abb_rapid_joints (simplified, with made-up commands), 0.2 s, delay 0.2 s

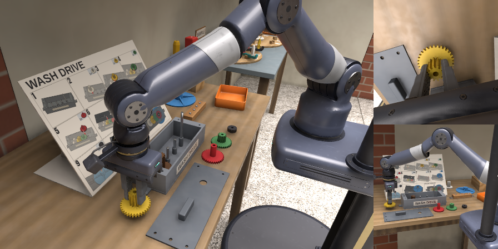R joints -55 62 49 0 68 -36, 414 499 52, 0 0 -100, 100 0 0, 22. Torso joints 496. Base. Camera 154 855 493, 33 -79 -51, -91 -41 4
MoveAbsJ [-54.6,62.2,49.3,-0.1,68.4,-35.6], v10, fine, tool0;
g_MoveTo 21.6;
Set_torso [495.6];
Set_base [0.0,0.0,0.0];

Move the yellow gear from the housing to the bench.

MoveAbsJ [-54.6,62.9,49.9,-0.1,67.1,-35.6], v30, fine, tool0;
g_MoveTo 0.0;
